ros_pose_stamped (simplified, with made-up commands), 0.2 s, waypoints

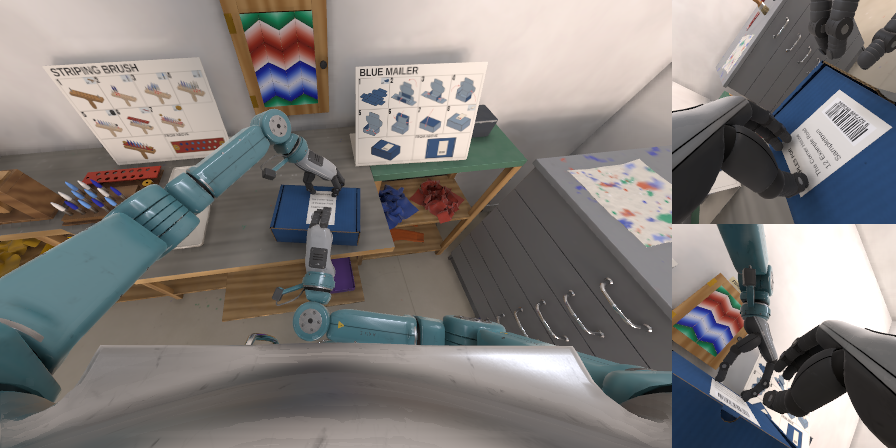R 412 33 130, 89 -9 -45, 44 -8 89, 27, tips 14 26 125, 21 67 126, 5 67 126. L 540 37 93, 7 0 -100, 6 100 0, 43, tips 15 -18 124, 21 -77 126, 4 -76 126. Base. Head 0 57. Camera 115 1 581, 54 0 -84, 0 -100 0
right_pose: {position: {x: 0.4123, y: 0.0326, z: 0.1297}, orientation: {x: 0.642, y: 0.557, z: 0.359, w: 0.385}}
right_gripper: {position: 0.0267}
right_thumb: {thumb_x: 0.0144, thumb_y: 0.0255, thumb_z: 0.1248}
right_index: {index_x: 0.0211, index_y: 0.0673, index_z: 0.1257}
right_middle: {middle_x: 0.0045, middle_y: 0.0672, middle_z: 0.1255}
left_pose: {position: {x: 0.5396, y: 0.0371, z: 0.0928}, orientation: {x: 0.028, y: 0.999, z: -0.001, w: 0.035}}
left_gripper: {position: 0.0434}
left_thumb: {thumb_x: 0.0149, thumb_y: -0.0179, thumb_z: 0.1242}
left_index: {index_x: 0.0211, index_y: -0.0766, index_z: 0.1256}
left_middle: {middle_x: 0.0041, middle_y: -0.0760, middle_z: 0.1256}
base: {forward: 0.0000, left: 0.0000, turn_left: 0.000}
head: {pan: 0.002, tilt: 0.999}

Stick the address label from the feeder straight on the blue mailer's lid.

right_pose: {position: {x: 0.4144, y: -0.0065, z: 0.1567}, orientation: {x: 0.642, y: 0.556, z: 0.360, w: 0.386}}
right_gripper: {position: 0.0270}
right_thumb: {thumb_x: 0.0147, thumb_y: 0.0258, thumb_z: 0.1248}
right_index: {index_x: 0.0210, index_y: 0.0672, index_z: 0.1257}
right_middle: {middle_x: 0.0046, middle_y: 0.0673, middle_z: 0.1255}
left_pose: {position: {x: 0.5396, y: 0.0381, z: 0.0928}, orientation: {x: 0.028, y: 0.999, z: -0.001, w: 0.035}}
left_gripper: {position: 0.0442}
left_thumb: {thumb_x: 0.0151, thumb_y: -0.0174, thumb_z: 0.1243}
left_index: {index_x: 0.0211, index_y: -0.0770, index_z: 0.1256}
left_middle: {middle_x: 0.0041, middle_y: -0.0762, middle_z: 0.1255}
base: {forward: 0.0000, left: -0.0002, turn_left: 0.000}
head: {pan: 0.003, tilt: 0.998}
